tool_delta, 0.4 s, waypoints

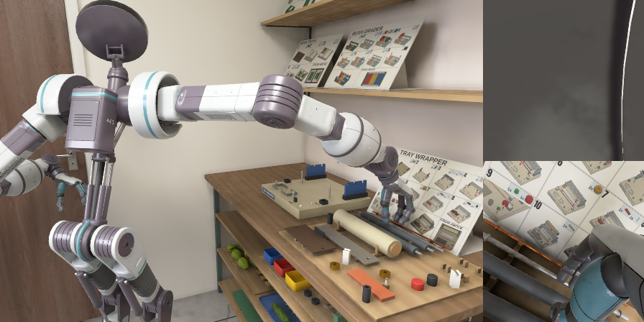R 526 502 1142, -9 100 -3, 94 10 34, 31, tips 21 32 154, 30 84 154, 6 84 155. L -773 553 1471, 17 89 -43, -98 19 2, 93, tips 21 -1 153, 30 -115 154, 6 -115 154. Base. Camera 1397, -1 24 97, 100 2 0

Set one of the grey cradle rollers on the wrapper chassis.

R500503530500500499501t500500500i501500500 L500500500500500500501t500500500i500500500m500500500 B500500500
